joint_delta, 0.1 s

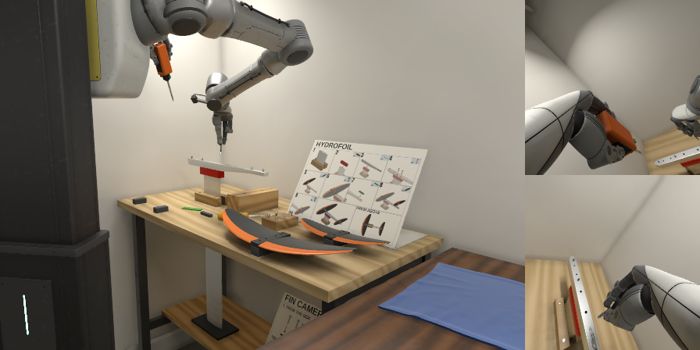R joints 72 54 -95 107 31 -57 93, 695 -170 252, 4 0 -100, 100 4 4, 3, tips 17 42 134, 26 60 135, 7 61 136, -11 44 69. L joints 117 59 -113 128 30 -48 102, 638 32 553, 38 -10 -92, -82 42 -39, 36, tips 14 -23 134, 25 -74 135, 7 -75 135, -11 -68 131. Torso joints 885. Base. Camera -829 -554 391, 97 14 -17, 15 -99 0

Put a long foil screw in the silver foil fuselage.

R494478500474489504506498t501503499i500499500m500498499r500500500 L503501500501503500499485t502462487i499518494m500514495r500502499 T499 B500500500
